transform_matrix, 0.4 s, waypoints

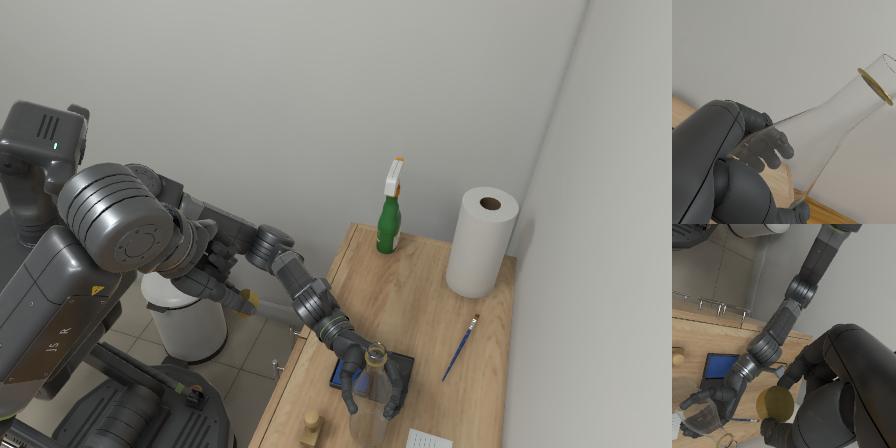R 511 -97 1195, 60 20 -77, -70 60 -39, 16, tips 15 25 124, 15 67 125, 7 45 62, -10 42 56, -22 41 51. L 676 -44 934, 26 -96 -9, -96 -26 -4, 39, tips 15 -18 123, 21 -73 124, 4 -72 124, -13 -75 121, -28 -82 109. Camera 744 -426 1666, -23 71 -67, 95 31 0
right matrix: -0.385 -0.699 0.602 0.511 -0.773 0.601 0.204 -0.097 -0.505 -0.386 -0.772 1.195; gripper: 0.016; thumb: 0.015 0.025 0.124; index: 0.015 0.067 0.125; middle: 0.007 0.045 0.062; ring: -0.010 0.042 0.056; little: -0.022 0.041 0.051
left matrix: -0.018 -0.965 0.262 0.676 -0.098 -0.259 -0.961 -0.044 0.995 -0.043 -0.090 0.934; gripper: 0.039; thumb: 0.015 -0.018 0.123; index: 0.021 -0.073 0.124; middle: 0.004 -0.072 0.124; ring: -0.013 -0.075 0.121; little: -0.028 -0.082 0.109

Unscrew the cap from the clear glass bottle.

right matrix: -0.385 -0.699 0.603 0.510 -0.772 0.602 0.204 -0.098 -0.505 -0.387 -0.772 1.195; gripper: 0.001; thumb: 0.015 0.039 0.120; index: 0.017 0.053 0.121; little: -0.021 0.041 0.051
left matrix: -0.030 -0.963 0.266 0.676 -0.105 -0.262 -0.959 -0.044 0.994 -0.056 -0.094 0.930; gripper: 0.042; thumb: 0.015 -0.016 0.123; index: 0.021 -0.074 0.124; middle: 0.004 -0.073 0.124; ring: -0.013 -0.076 0.121; little: -0.028 -0.084 0.109
